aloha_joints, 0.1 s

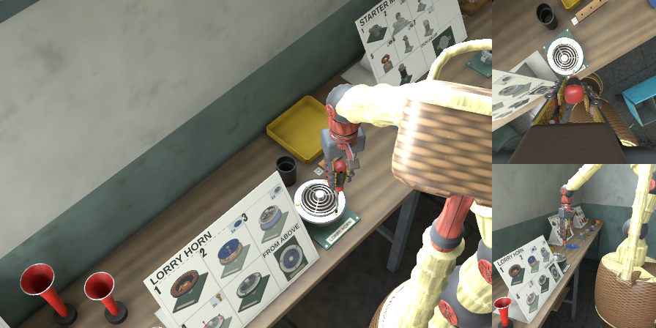R joints -11 -8 31 109 0 47 18, 455 81 253, 0 0 -100, -12 -99 0, 30. Torso joints 258. Base. Camera -312 505 1552, 56 -14 -82, -34 -94 -7
[-0.188, -0.135, 0.536, 1.910, -0.003, 0.826, 0.308, 0.23, 0.258, 0.000, 0.000, 0.000]

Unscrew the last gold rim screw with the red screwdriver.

[-0.187, -0.135, 0.536, 1.910, -0.001, 0.826, 0.303, 0.00, 0.258, 0.000, 0.000, 0.000]
